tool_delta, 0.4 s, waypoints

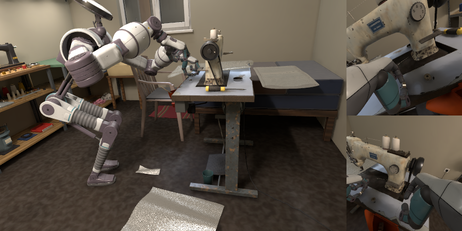R 17 221 1313, 6 94 34, 98 0 -19, 4, tips 24 41 133, 27 76 135, 9 54 93. L 106 364 1554, 9 99 -12, -98 11 18, 7, tips 25 -39 133, 27 -76 135, 9 -56 79. Base. Camera 1132, -3 39 92, 100 8 0

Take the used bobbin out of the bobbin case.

R500500500500500500501t500501500i500500500m500500500 L500502498502471503493t502486494i502515493m500500500 B500500500
